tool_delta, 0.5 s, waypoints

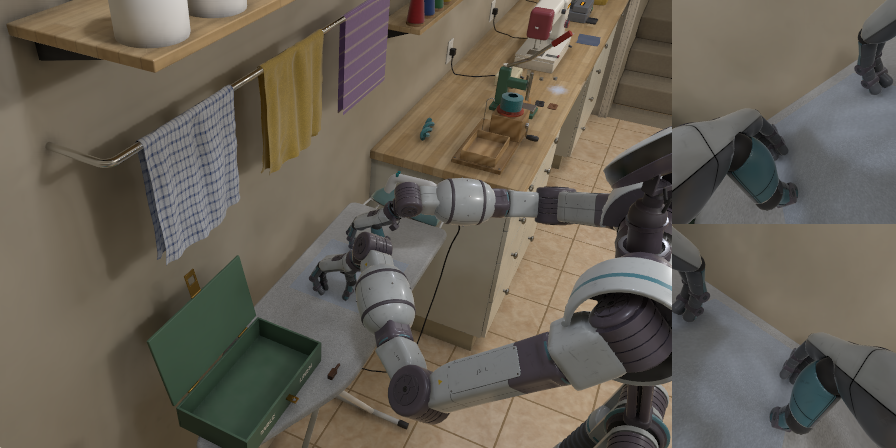R 122 1304 1662, -2 100 1, -89 -2 45, 51, tips 22 22 153, 30 93 155, 6 94 154. L 23 1306 1462, -3 100 1, 89 3 -46, 50, tips 22 -23 153, 30 -93 155, 6 -94 154. Base. Camera 2210, 1 59 81, 100 -2 0

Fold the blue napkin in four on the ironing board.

R500500507498500501501t500500500i500500500m500500500 L499500507501501501501t500500500i500500500m500500500 B500500500
